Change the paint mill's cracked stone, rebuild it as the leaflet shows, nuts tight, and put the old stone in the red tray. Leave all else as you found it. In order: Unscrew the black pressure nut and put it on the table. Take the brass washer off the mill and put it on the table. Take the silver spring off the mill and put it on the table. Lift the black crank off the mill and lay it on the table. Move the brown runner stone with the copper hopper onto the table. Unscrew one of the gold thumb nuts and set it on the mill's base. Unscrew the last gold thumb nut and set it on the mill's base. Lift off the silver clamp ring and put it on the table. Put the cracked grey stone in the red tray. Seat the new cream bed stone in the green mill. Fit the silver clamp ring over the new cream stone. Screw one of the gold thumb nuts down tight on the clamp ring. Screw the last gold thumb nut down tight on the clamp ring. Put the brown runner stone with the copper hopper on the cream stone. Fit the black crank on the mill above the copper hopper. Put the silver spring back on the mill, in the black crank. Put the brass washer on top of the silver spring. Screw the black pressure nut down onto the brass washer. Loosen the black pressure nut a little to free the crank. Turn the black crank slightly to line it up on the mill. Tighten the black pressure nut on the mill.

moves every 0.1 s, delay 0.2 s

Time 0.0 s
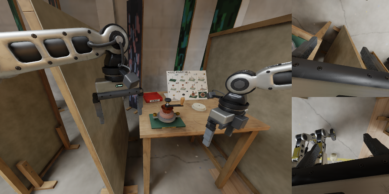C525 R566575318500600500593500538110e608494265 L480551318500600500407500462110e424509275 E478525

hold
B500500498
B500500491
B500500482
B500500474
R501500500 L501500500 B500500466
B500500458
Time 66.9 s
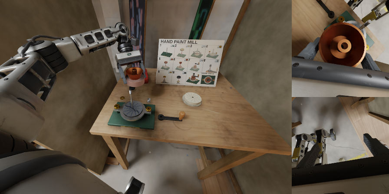C542 R610570243500600500591500458110e600488176 L488572357528582450413500450091e429532328 E525542

L502551516
L501544509
L499532504
L499521501
L500512500
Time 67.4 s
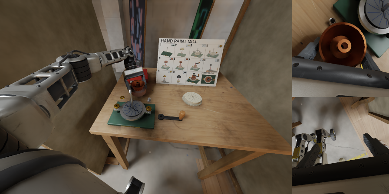C543 R610569243500600500591500458110e599488176 L489598367528582450413500450091e441543330 E525542

L500506500
L500501500
hold
hold
L500501499500500500515
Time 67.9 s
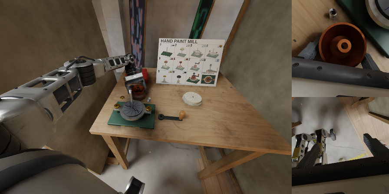C542 R610569243500600500591500458110e599488176 L489603367528582451413500450091e442545330 E525542

hold
hold
hold
L499497500
L499491500
L500479500
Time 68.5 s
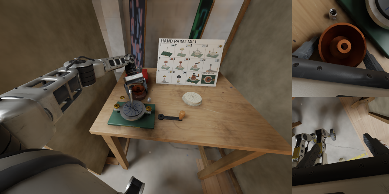C542 R610569243500600500591500458110e599488176 L489603367528582451413500450106e442545330 E525542

L500465500
L501453498501502500500
L501444495502506501500
L502442488504515502460
L504446480507525503460e502468499
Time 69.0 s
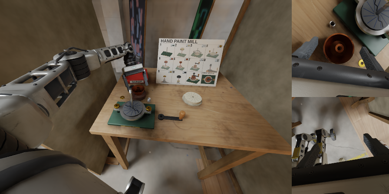C542 R610569243500600500591500458110e599488176 L489582366526583451412500453106e438535330 E525542

L507459473511535503460e501468497
L509477468515543501470e498468496
L510495466516548499500e495475495
L511509465515549497500e493487496
L514520465514549493500e491498498
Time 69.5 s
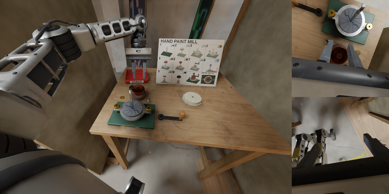C542 R610569243500600500591500458110e599488177 L493565351494594466402501521036e437519329 E525542

L516527465513549490500
L516530467511546489500
L514530470508540489500
L512524477505530491500
L508516485502519494500
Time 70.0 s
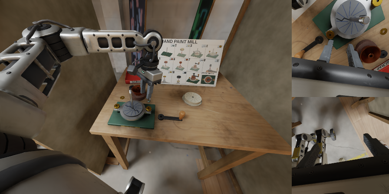C542 R610569243500600500591500458110e599488176 L501579333494600497453500588036e432522328 E525542

L504509492500510496500
L501503497500504498500
hold
L500500500
hold
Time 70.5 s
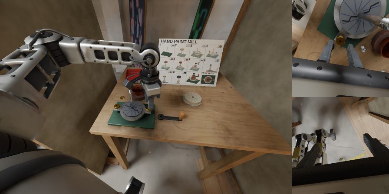C542 R610569243500600500591500458110e599488176 L503584329501600500472500596036e431525328 E525542

L500502500
L500506500
L500512500499500501500
L500517500
L500517500
L500512500
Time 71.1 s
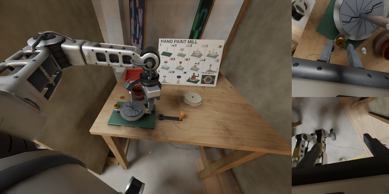C542 R610569243500600500591500458110e599488176 L503588329500600499471501596036e431527329 E525542

L500507500
L500505500
hold
hold
hold
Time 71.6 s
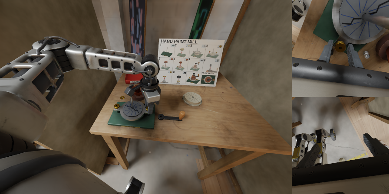C542 R610569243500600500591500458110e599488176 L503593329500600499471501596036e432529329 E525542

L500500500501500500500
L500500500501500500476
hold
hold
hold
L500499500501497500500
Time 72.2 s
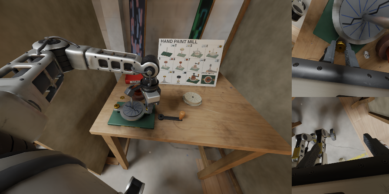C542 R610569243500600500591500458110e599488176 L503593328500600500471500596023e432529329 E525542

L500499500501477500500
L500499500500456500500
L500499500500446500500
L500499500500445500500
L500499500500445500500
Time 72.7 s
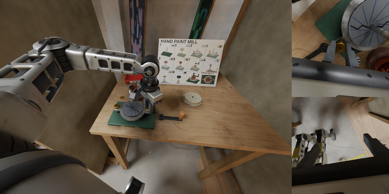C542 R610569243500600500591500458110e599488176 L503593328500600500426500567023e432530329 E525542

L500499500500445500500e502498500
L500499500500444500500
L500499500500444500500
L500499500500445500500
L500499500500445500500e502497500
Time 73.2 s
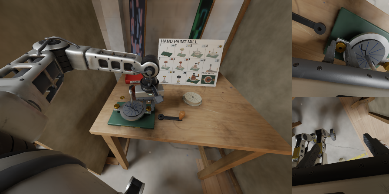C542 R610569243500600500591500458110e599488176 L503592328500600500405500470023e431530329 E525542

L500499500500444500500
L500499500500444500500
L500499500500445501500
L500499500500445501500e500496500
L500499500500445500500
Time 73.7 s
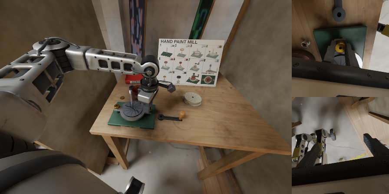C542 R610570243500600500591500458110e600488176 L503593328500600500478500402023e432530329 E525542

L500499500500445500500
L500499500500444500500
L500499500500444500500
L500499500500445500500e502498500
L500499500500445500500
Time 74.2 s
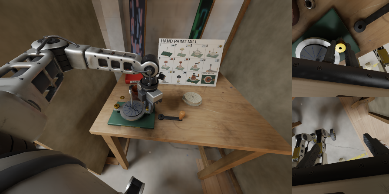C542 R610569243500600500591500458110e599488176 L503592328500600500573500432023e431529329 E525542

L500499500500445500500
L500499500500444500500e502498500
L500499500500444500500
L500499500500445500500
L500499500500445500500e502498500
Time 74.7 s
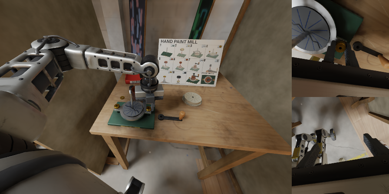C542 R610570243500600500591500458110e600488177 L503593328500600500596500529023e431529329 E525542

L500499500500447500500
L500499500500462500500
L500499500500479500500
L500499500500491500500
L500499500500497500500
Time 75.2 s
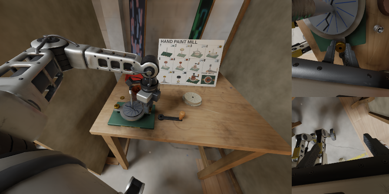C542 R610570243500600500591500458110e600488176 L503593328500600500548500588023e431528329 E525542

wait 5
L501498500
hold
hold
L501498500500500500512
hold
L500499500
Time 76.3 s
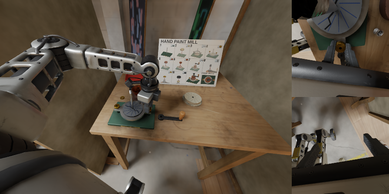C542 R610570243500600500591500458110e600488176 L503592329500600500545499589034e432528329 E525542

hold
L499501500500513500500
L499501500500537500500e499498499
L500500499500554500500
L500499499500559500500
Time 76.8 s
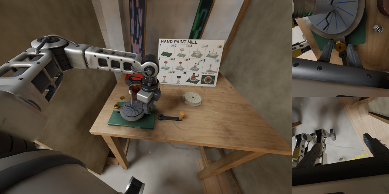C542 R610569243500600500591500458110e599488176 L503592329501600500566499575035e431527329 E525542

L500499500500560500500
L500501500500560500500
L500501500500560500500e501498500
L500500500500560500500
L500499500500559500500
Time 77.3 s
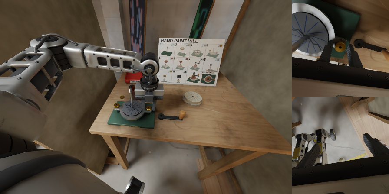C542 R610568243500600500591500458110e599488176 L503591328500600500596499473035e431527329 E525542

L500500500500559500500
L500500501500560500500
L500500500500560500500e501498500
L500500500500560500500
L500500500500560500500
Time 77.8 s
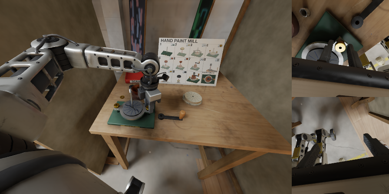C542 R610568243500600500591500458110e599488176 L503591328500600499517500401035e432528329 E525542

L500500500500559500500
L500500500500559500500e499499500
L500500500500560500500
L500500500500560500500
L500500500500559500500
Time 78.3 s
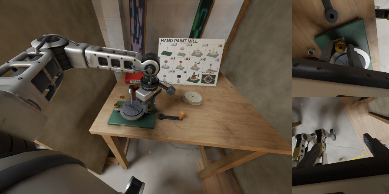C542 R610568243500600500591500458110e599488176 L503591329499600500419500442035e432528329 E525542

L500500500500559500500e500499500
L500500500500560500500
L500500500500560500500
L500501500500560501500
L500500500500560500500
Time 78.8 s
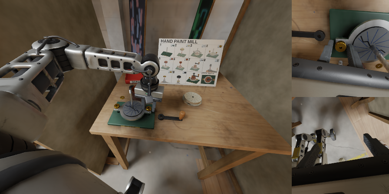C542 R610569243500600500591500458110e599488176 L503592328500600501412500548035e431530329 E525542

L500500500500549500500e501499500
L500500500500531500500
L500500500500515500476
L500500500500505500500
L500500500
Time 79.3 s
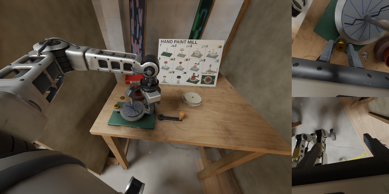C542 R610570243500600500591500458110e600488177 L503592329500600501468500595024e431530329 E525542

hold
L500500500500486500500
L500500500500463500500
L500500500500446500500e501498500
L500500500500441500500
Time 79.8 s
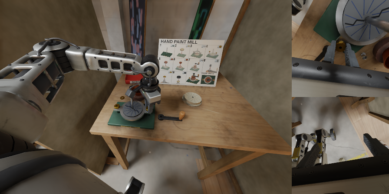C542 R610570243500600500591500458110e600488177 L503592329500600501446500584023e431530329 E525542

L500500500500441500500
L500500500500441500500
L500500499500440500500e501497500
L500500499500440500500
L500500499500440500500
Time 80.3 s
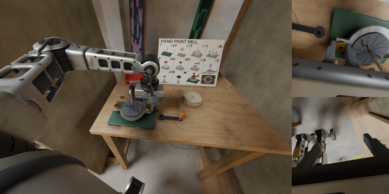C542 R610569243500600500591500458110e599488176 L503592329500600500401500488023e432529329 E525542

L501500499500440500500
L501500499500440500500e499497500
L501500500500441500500
L501500500500441500500
L501500500500440500500
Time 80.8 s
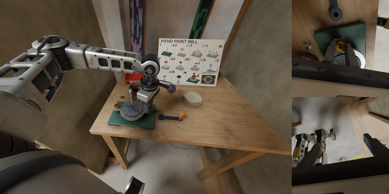C542 R610569243500600500591500458110e599488176 L503592329499600500468500405023e432528329 E525542

L501500500500440500500
L501500500500440500500e501498500
L501500500500440500500
L501500500500440500500
L501500500500440500500
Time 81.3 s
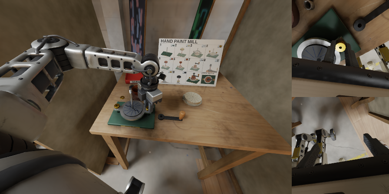C542 R610569243500600500591500458110e599488176 L503592328500600499571500430023e432528329 E525542

L501500500500441500500e501497500
L501500501500441500500
L501500501500440500500
L500500501500440500500
L500500501500440500500e502498500
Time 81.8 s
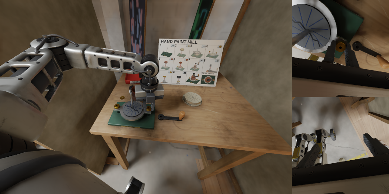C542 R610570243500600500591500458110e600488177 L503592328501600500594500534023e431528329 E525542

L500500501500450500500
L500500500500469500500
L500500500500485500500
L500500500500494500500
hold
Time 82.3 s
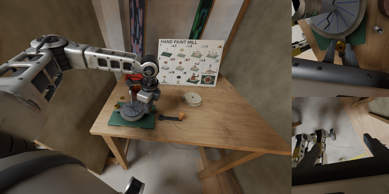C542 R610570243500600500591500458110e600488177 L503592328501600500546500589023e431528329 E525542

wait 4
L500501500
hold
hold
L500501500500500500512
hold
hold
hold
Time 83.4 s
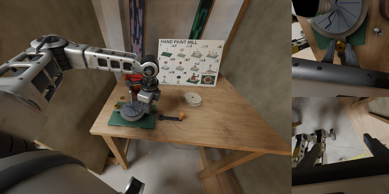C542 R610570243500600500591500458110e600488177 L503592328501600500545500589035e431528329 E525542

L500500500500514500500
L500500500500538500500
L500500500500554500500e502499500
L500500500500559500500
L500499500500559500500
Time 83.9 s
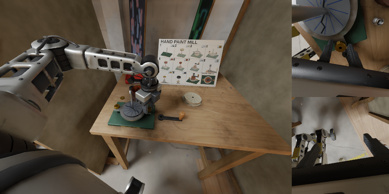C542 R610570243500600500591500458110e600488177 L503592328501600500581500558035e431528329 E525542

L500500500500559500500
L500500500500560500500
L500500500500560500500e500498500
L500500500500560500500
L500500500500560500500
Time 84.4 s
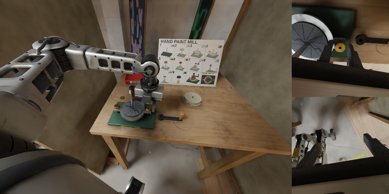C542 R610570243500600500591500458110e600488176 L503592328500600499588500452035e432529329 E525542

L500500500500559499500
L500500500500559499500
L500500500500560500500e500498500
L500500500500560500500
L500500500500560500500
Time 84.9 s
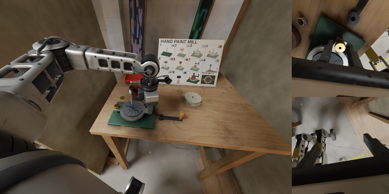C542 R610569243500600500591500458110e600488176 L503592328500600500495500400035e432529329 E525542

L500500500500559500500
L500500500500559500500
L500500501500560500500e501499500
L500500501500560500500
L500500500500560500500
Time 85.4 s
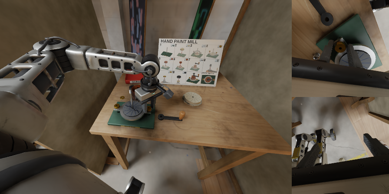C542 R610569243500600500591500458110e599488176 L503592328500600500408500461035e432529329 E525542

L500500500500560500500
L500500500500559500500e501499500
L500500500500559500500
L500500500500560500500
L500500500500550500500
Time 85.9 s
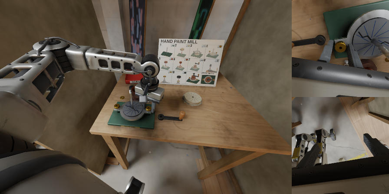C542 R610570243500600500591500458110e600488176 L503592328500600500425500566035e432530329 E525542

L500500500500531500500
L500500500500515500476
hold
hold
hold
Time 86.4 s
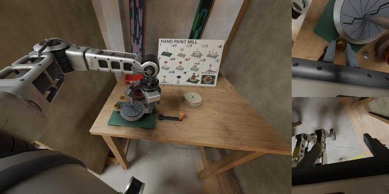C542 R610570243500600500591500458110e600488176 L503592329500600500469500595023e431531329 E525542

L500500500500487500500e502497500
L500500500500463500500
L500500500500446500500
L500500500500441500500
L500500499500440500500e501497500
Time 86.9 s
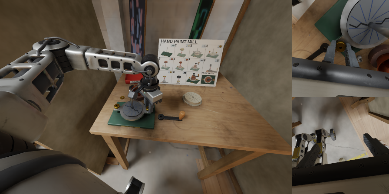C542 R610569243500600500591500458110e600488176 L503592329500600500429500570023e431530329 E525542

L500500499500440500500
L500500499500441500500
L500500499500441500500
L500500499500440500500e501498500
L501500499500440500500
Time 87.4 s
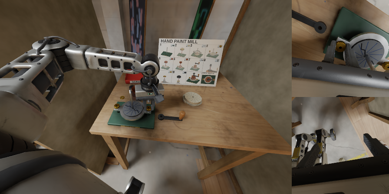C542 R610569243500600500591500458110e599488176 L503592329500600500406500467023e432529329 E525542

L501500499500440500500
L501500499500440500500
L501500499500440500500e500497500
L501500500500441500500
L501500500500441500500
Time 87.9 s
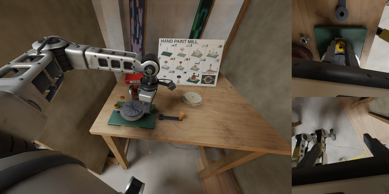C542 R610569243500600500591500458110e599488176 L503592328499600500490500400023e432529329 E525542

L501500500500440500500
L501500500500440500500e501499500
L501500500500440500500
L501500500500440500500
L501500501500440500500e502498500
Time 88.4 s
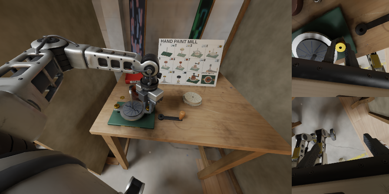C542 R610569243500600500591500458110e600488176 L503592328500600499585500448023e431528329 E525542

L501500501500440500500
L501500501500440500500
L501500501500441500500
L500500501500441500500e502497500
L500500501500450500500
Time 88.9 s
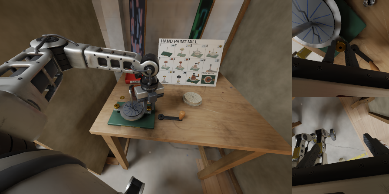C542 R610569243500600500591500458110e599488176 L503592328501600500584500554023e431528329 E525542

L500500501500468500500
L500500501500485500500
L500500500500495500500
hold
hold
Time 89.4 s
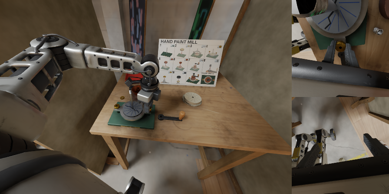C542 R610570243500600500591500458110e600488177 L503592328501600500545500589023e431528329 E525542

L500500500500500500512
hold
hold
hold
L500500500500504500500
L500500500500525500500
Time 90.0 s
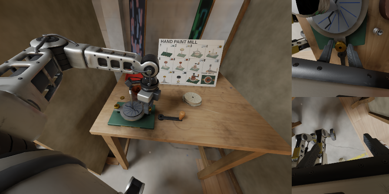C542 R610570243500600500591500458110e600488177 L503592328501600500545500589035e431528329 E525542

L500500500500547500500
L500500500500557500500e501500500
L500500500500560500500
L500500500500560500500
L500500500500560500500
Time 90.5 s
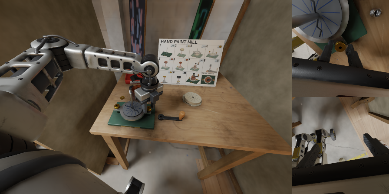C542 R610570243500600500591500458110e600488176 L503592328501600500592500539035e432528329 E525542

L500500500500560500500e500499500
L500501500500559500500
L500500500500559500500
L500500500500560499500
L500500500500560499500e499500500
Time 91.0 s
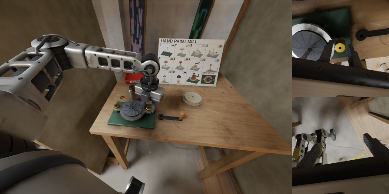C542 R610569243500600500591500458110e599488176 L503591328500600499575500434035e432528329 E525542

L499500500500560500500
L500500500500560500500
L500501500500559500500
L500500500500559500500e502499500
L500500500500560500500
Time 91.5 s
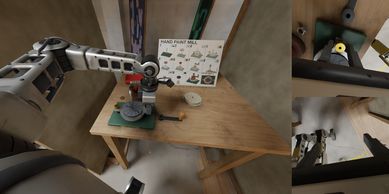C542 R610570243500600500591500458110e600488177 L503592328500600499473499404035e432530329 E525542

L500499500500560500500
L500500500500560500500
L500500501500559500500e501499500
L500500501500559500500
L500500500500560500500
